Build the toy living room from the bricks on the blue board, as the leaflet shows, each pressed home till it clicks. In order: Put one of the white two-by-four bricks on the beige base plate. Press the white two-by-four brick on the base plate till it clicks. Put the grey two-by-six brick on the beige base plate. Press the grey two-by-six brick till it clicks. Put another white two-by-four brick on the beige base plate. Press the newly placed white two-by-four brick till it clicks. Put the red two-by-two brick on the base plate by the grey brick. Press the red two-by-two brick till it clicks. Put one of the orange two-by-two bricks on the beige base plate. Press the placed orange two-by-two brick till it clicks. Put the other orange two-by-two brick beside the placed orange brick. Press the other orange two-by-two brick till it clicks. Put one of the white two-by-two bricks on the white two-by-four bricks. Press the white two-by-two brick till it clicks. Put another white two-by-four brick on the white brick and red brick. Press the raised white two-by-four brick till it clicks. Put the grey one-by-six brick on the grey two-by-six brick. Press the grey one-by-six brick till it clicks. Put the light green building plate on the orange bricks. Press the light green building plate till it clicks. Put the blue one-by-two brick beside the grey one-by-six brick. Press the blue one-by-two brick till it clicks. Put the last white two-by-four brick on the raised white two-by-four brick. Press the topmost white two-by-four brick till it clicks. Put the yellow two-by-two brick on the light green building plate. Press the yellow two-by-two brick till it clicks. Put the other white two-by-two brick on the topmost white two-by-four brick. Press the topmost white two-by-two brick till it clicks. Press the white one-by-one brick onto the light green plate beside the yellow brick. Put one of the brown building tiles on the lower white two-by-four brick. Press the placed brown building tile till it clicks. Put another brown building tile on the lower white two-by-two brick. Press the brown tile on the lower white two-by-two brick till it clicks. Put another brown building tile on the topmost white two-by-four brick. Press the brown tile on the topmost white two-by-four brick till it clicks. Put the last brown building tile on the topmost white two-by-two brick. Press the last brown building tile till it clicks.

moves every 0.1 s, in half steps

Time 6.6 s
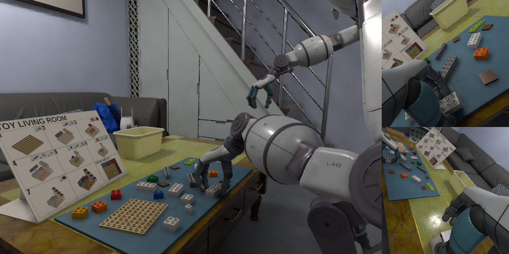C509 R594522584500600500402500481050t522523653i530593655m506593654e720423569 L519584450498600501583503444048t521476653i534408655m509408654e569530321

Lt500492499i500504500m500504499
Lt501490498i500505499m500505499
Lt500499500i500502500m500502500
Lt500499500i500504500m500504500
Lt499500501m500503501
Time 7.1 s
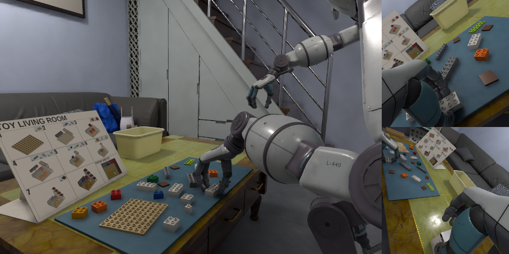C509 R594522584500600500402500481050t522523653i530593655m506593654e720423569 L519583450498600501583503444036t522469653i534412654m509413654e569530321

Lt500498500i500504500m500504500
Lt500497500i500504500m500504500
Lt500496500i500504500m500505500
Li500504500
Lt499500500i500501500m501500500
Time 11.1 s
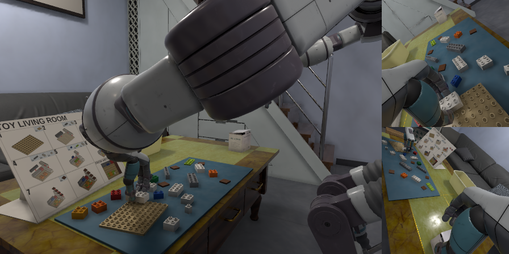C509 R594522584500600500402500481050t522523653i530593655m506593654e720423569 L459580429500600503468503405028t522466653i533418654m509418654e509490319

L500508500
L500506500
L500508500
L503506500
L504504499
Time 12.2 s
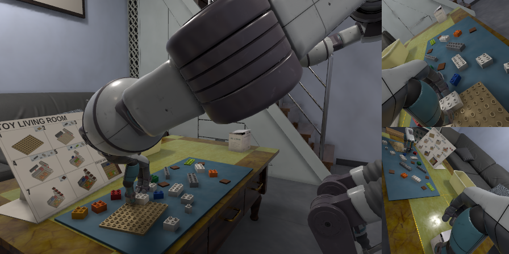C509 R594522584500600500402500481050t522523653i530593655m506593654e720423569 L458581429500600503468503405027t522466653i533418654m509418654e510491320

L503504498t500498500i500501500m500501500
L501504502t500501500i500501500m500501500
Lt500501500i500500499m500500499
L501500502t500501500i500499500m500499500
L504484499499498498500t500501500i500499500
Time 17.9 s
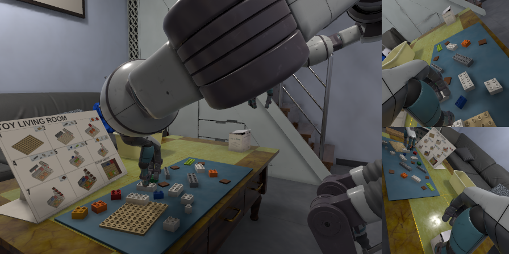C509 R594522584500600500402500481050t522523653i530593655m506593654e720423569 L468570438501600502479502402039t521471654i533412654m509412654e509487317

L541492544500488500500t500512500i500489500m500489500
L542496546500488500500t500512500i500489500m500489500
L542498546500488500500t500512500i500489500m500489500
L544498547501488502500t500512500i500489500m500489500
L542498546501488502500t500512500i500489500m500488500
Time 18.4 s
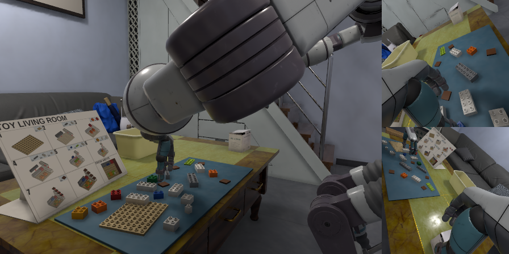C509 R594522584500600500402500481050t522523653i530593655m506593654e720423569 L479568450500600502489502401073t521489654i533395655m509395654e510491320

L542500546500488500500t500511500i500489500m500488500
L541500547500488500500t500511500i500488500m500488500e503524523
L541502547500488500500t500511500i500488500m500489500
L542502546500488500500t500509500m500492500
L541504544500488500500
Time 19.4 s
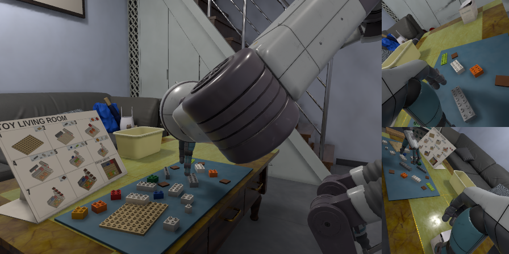C509 R594522584500600500402500481050t522523653i530593655m506593654e720423569 L496570469500600501508501400112t521508653i534376655m509376655e514506331

L516510518500496500500
L515512516500496500500
L510518510
L506520505
L501514502
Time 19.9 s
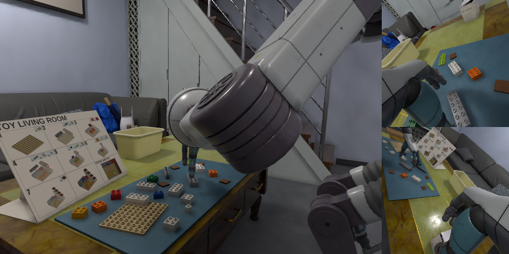C509 R594522584500600500402500481050t522523653i530593655m506593654e720423569 L499573473500600501510501401112t521508653i534376655m509376655e517510334

hold
hold
hold
L508510504
L515522506t500499500i500502500m500502500
L516532505500498500500t500497500m500501500
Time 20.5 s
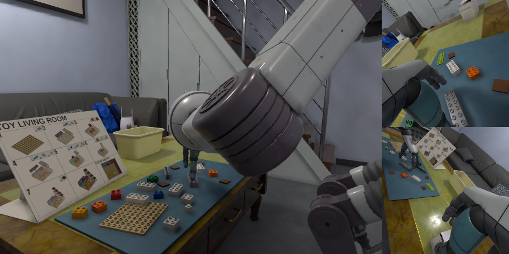C509 R594522584500600500402500481050t522523653i530593655m506593654e720423569 L501576474500600501510501401111t521508653i534377655m509376655e518511335

L510534503t500497501m500502500
L506532501t500500499i500501500
L501528502t500498500i500503500m500504500
L500518500i500505500m500505500
Lt500496500m500505500
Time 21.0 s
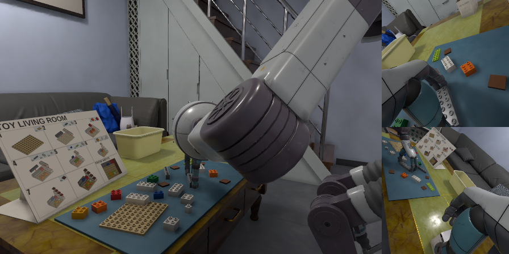C509 R594522584500600500402500481050t522523653i530593655m506593654e720423569 L502583474500600501511501401103t521505654i533381655m509381654e520514336

Lt500496500i500504500m500505500
Li500504500m500505500
Lt500497500i500505500m500505500
Lt500497500i500505500m500505500
Lt500501500i500505500m500501500
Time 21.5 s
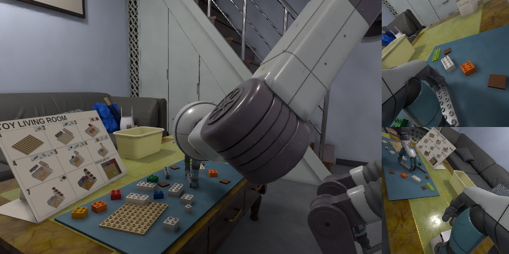C509 R594522584500600500402500481050t522523653i530593655m506593654e720423569 L502583474500600501511501401093t521501653i533387655m509387654e520514336

Lt500498500i500501500m500501500
Lt500493501i500501500m500502500
L500496500t500488501i500502500m500504499
L500482500t500490501m500504500
L498464497500502500500t500491501i500505501m500505500
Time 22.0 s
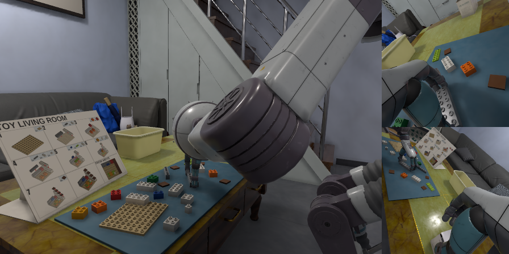C509 R594522584500600500402500481050t522523653i530593655m506593654e720423569 L502582474500600501511501401092t521499654i534387654m509387654e520514336

L486454485500504500500m500506500
L475454471500506500500
L464462457500506500500
L457472447500508500500
L441482429499512498500
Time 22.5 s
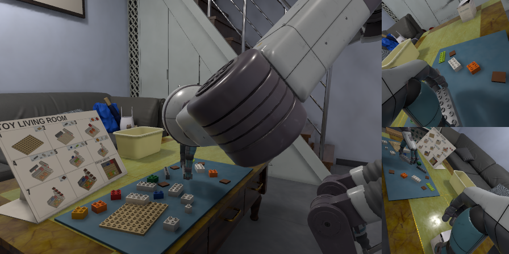C509 R594522584500600500402500481050t522523653i530593655m506593654e720423569 L496572466499600501506501400091t521500654i534388655m509388655e515504328

L427486415499516498500
L419490403499518498500
L418496402500518500500
L418500399500518500500
L418500399499518498500
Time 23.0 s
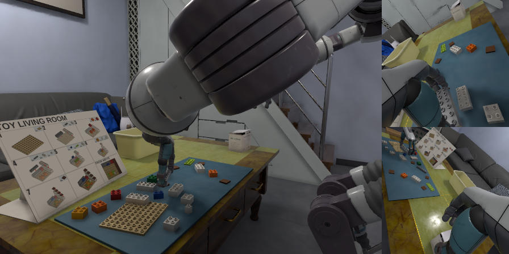C509 R594522584500600500402500481050t522523653i530593655m506593654e720423569 L476570442499600501491501400091t521500654i534388655m509388655e511486315

L417500397499518498500
L417500400499516498500e496464478
L423506405499516498500e496474485
L429508416500516500500
L444512432498512501500t501490501
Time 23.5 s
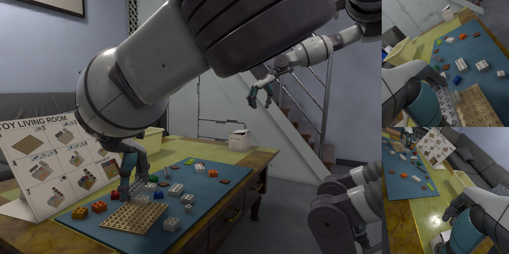C509 R594522584500600500402500481050t522523653i530593655m506593654e720423569 L457571418500600502476502403091t521500654i534388655m509388655e511479309

L457514447497508500500
L467518460497506500500
L473526468498506501500
L484532479498504501500
L492534489
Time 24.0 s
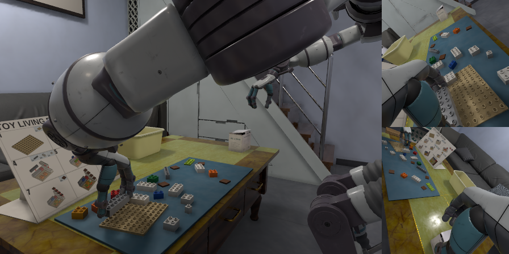C509 R594522584500600500402500481050t522523653i530593655m506593654e720423569 L448576407500600502471502404091t522500654i534388655m509388655e511481311

L498522497
hold
L500500500
hold
hold
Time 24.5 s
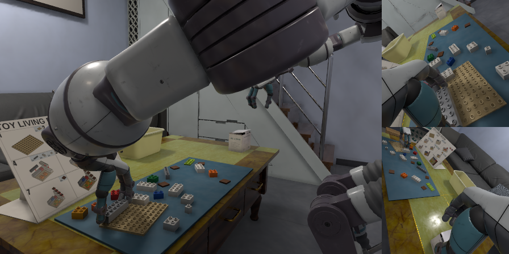C509 R594522584500600500402500481050t522523653i530593655m506593654e720423569 L448579407500600501471501404091t522500654i534388655m509388655e511482311

L500504503499502498500
L499508506500502497500
L500508507
L502508503
L500506500
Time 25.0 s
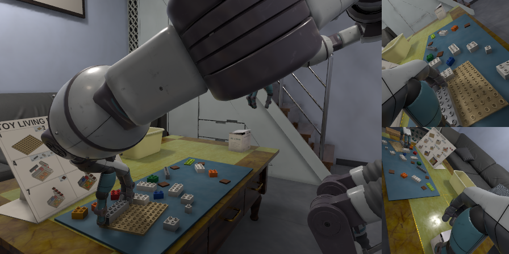C509 R594522584500600500402500481050t522523653i530593655m506593654e720423569 L448580408501600501470501405091t522500654i534388655m509388655e510484313

L500508497
L502506499
L504504499
L504504502
L499504506
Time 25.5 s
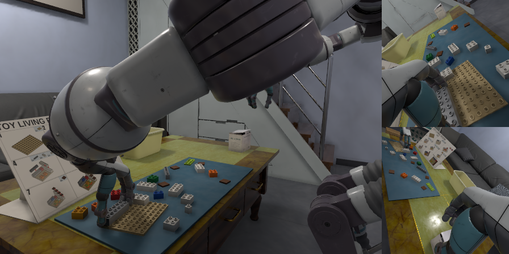C509 R594522584500600500402500481050t522523653i530593655m506593654e720423569 L448581408501600501470501405091t521500654i534389655m509389654e511484313

L497504502
L495504496
L498504494
L502504493t500492501i499503500m500503500
L502504496t500498500i500502500m500502500
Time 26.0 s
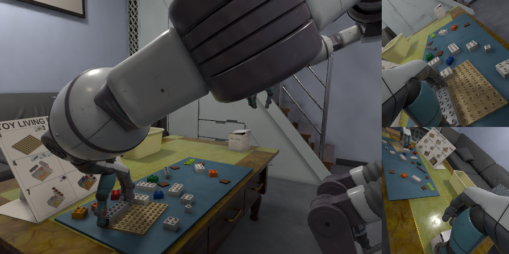C509 R594522584500600500402500481050t522523653i530593655m506593654e720423569 L448581408501600501470501405091t522499654i533387655m509388654e511485313

L500504500t500501500i500501500m500501500
L500502503t501502500i501500500m500501500e494496502
L500498500t500502500m500499500
L499484496i500499500
L498470494t499499500m500501500
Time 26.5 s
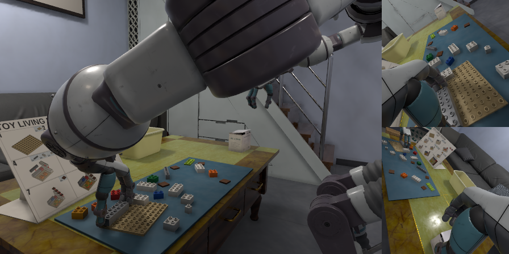C509 R594522584500600500402500481050t522523653i530593655m506593654e720424569 L448579407501600501470501405095t522502653i534387655m509387654e510483313

L499470496501500502500t500495501i499502500m500503500
L500480497t500491501i499503500
L500492500t500491501i500504500m500503500
Lt500500499i500497500m500496500
L501500502
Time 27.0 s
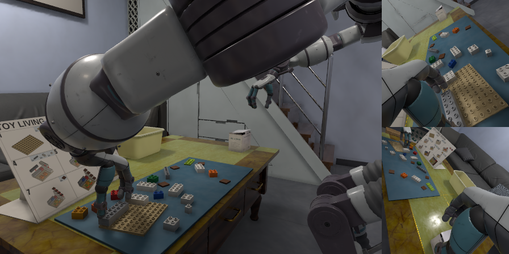C509 R594522584500600500402500481050t522523653i530593655m506593654e720423569 L448576407500600501470501405087t522495654i533388655m509388654e510481311

Li500501500m500502500
Lt500499500i500507500m500509500
L500500500t500494500i500511500m500512500
Lt500491500i500511500m500510500
Lt500489500i500504500m500505500
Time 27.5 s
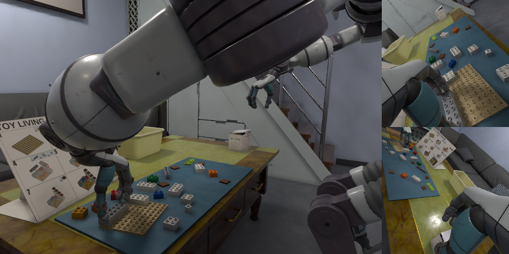C509 R594522584500600500402500481050t522523653i530593655m506593654e720423569 L448576407500600501470502405073t522491653i533398655m509399655e510481311

Lt500490500i500504500m500503500
Lt500499500i500501500m500502500
Lt500497500i500505500m500504500
Lt499500500i500501500m500501500
Lt500499500
Lt500498500i500499500
Lm500499500
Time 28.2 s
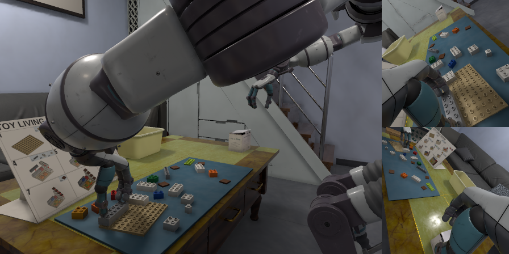C509 R594522584500600500402500481050t522523653i530593655m506593654e720423569 L448576407500600501470502405063t521485653i533401655m509401655e510481311

L500502500
L500504500
hold
L500504500
L500506500
L500512500
L502516499t500498500
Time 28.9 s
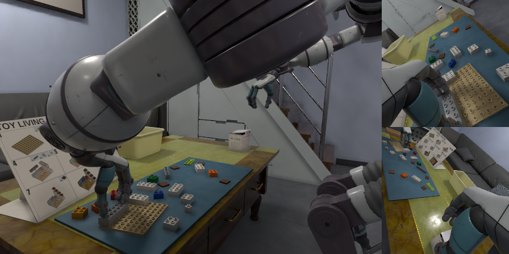C509 R594522584500600500402500481050t522523653i530593655m506593654e720423569 L448576407500600502470502405063t521484653i533401655m509401654e510481311

L502520499
L503524498
L503530498
L505534496t500497500
L505538496m500499501
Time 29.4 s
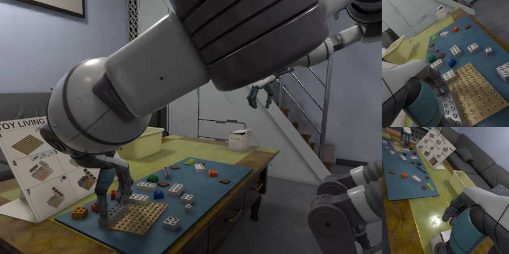C509 R595522584500600500402500481050t522523653i530593655m506593654e720423569 L448577407500600502470502405063t521485653i533401655m509401654e510482311

L505542496t500496500i501500500
L505546496m500499502
L506550495t500495500
Li500501500m500499502
Lt500492500i500503500m500501502
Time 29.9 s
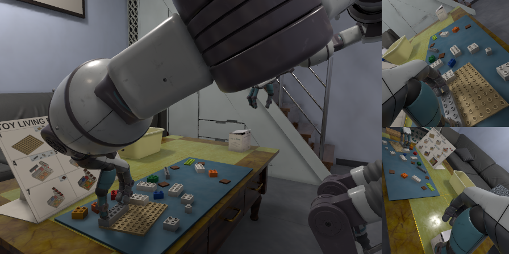C509 R595522584499600500402499481050t522523653i530593655m506593654e720423569 L448577407499600503470503405064t521485653i534402655m509402653e511483311

Lt501489500i499505500m500503501
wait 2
L500526497t501490500i500504500
L499502498t501493500i500501500m500500502
L498482501t500498500i500498500m500498502
L502466509t500499500i500501500m500500501e492478496
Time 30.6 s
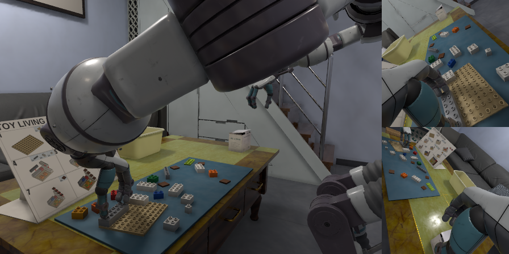C509 R594522584500600500402500481050t522523653i530593655m506593654e720424569 L448577407500600502470502405061t521483653i534402655m509402654e511482311

L506458531i500501500m500504500
L512464552i500501500m500505500
L519478578i500499500m500505500
L523484596502498499500i500499500m500505500
L527492615t500499500i500501500m500501500
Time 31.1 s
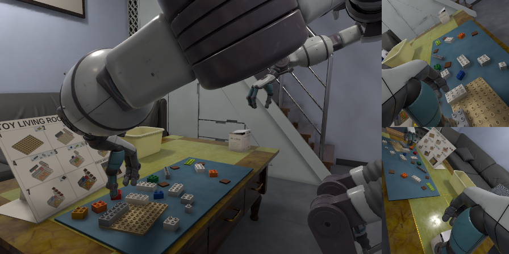C509 R594522584500600500402500481050t522523653i530593655m506593654e720423569 L451569422501600502470502405059t521484653i533402655m509407654e508482315

L530498623t500495500i500503500m500501500e477538563
L529502621500498500500t500498500i500501500m500501500
L524506605t500496500i500504500m500503500
L521510584503498500500t500495500i500505500
L516516563
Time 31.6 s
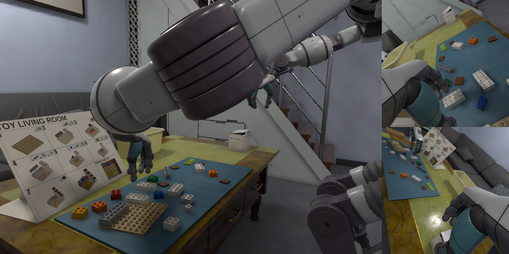C509 R594522584500600500402500481050t522523653i530593655m506593654e720423569 L458570450501600502472502404051t521479653i533406655m509410654e503492331

L509522541t500495500i500505500
L507526525t500499500i500501500m500501500
L503520510t500496499i500502499m500502499
Lt500498500i500501500m500500501
L500502500t500497500i500502500m500501500
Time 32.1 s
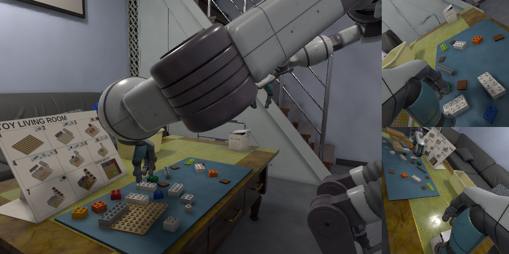C509 R594522584500600500402500481050t522523653i530593655m506593654e720423569 L459574456501600503472503404042t522473653i533410654m509411654e503496337

Lt499500500i500500501m500499500
hold
L504506502m500499500
L511518504
L514528505t500499500i500501499
L511532504m500501500
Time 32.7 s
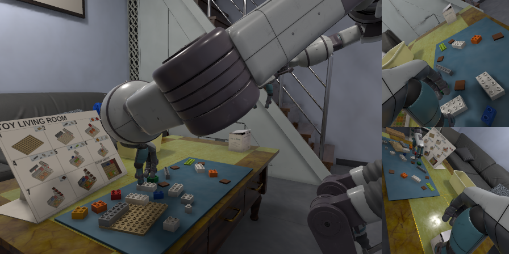C509 R594522584500600500402500481050t522523653i530593655m506593654e720423569 L461577457501600503472503404043t521474653i533410655m509411654e504498337

L504532502i500501500
L503532500
L502524499t500497500i500502500m500503500
Lt500496500i500505500m500504500
Lt500496500i500506500m500504500
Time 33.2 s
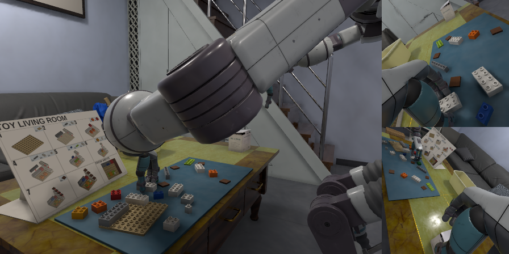C509 R594522584500600500402500481050t522523653i530593655m506593654e720423569 L461583457501600503472503404037t521471653i533413655m509414654e505501339

Lt500496500m500504500
Lt500496500i500505500m500504500
Li500506500m500504500
Lt500501500i500501500m500499500
Lt500497499i500502499m500501499
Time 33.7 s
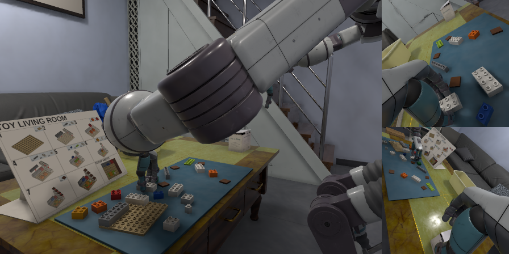C509 R594522584500600500402500481050t522523653i530593655m506593654e720423569 L462583457501600503472503404029t521468653i534419655m509418655e505500339

Lt501493499i500502499m500502499
Lt501490498i499504499m500504499
L500490500e493490498
L500472500t501491498i499506499m500505499
L501456492
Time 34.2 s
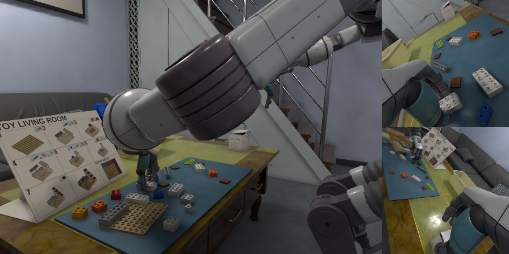C509 R594522584500600500402500481050t522523653i530593655m506593654e720423569 L461581457501600503472503404028t521466653i533419655m509418654e504499338

L507450480
L515452461
L526462442500502500500
L534476419
L541488401
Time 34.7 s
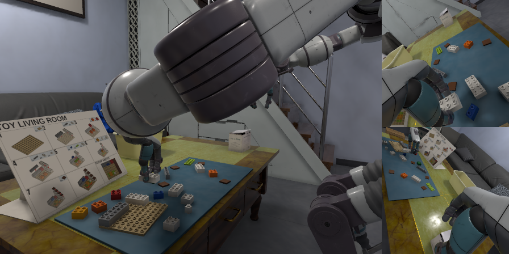C509 R594522584500600500402500481050t522523653i530593655m506593654e720423569 L466571445500600503471502404027t521466653i534419655m509418654e506490324

L542498397500502497500e527442414
L539508413e522448430
L526518435
L520528454499502498500
L511532469
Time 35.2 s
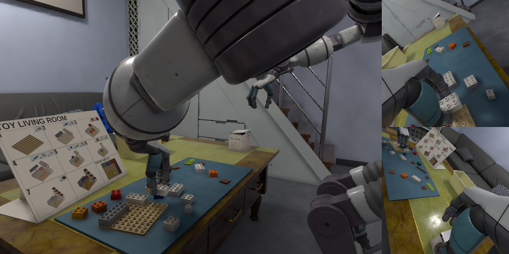C509 R594522584500600500402500481050t522523653i530593655m506593654e720423569 L475573426501600503470503405027t521466653i533419655m509419654e512480308

L507536482
L502530493
hold
L500504500
hold
hold
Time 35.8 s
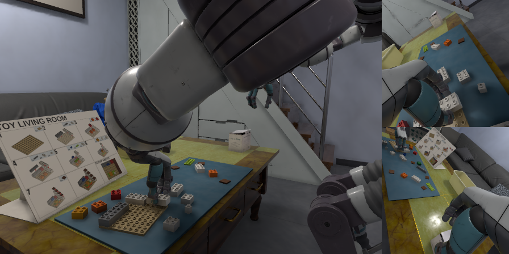C509 R594522584500600500402500481050t522523653i530593655m506593654e720423569 L476579423501600502470503405027t521466653i533419655m509419654e513482308

L494504502501498502500
L488508504503496500500
L491510504
L497508502500498500500
L501506502
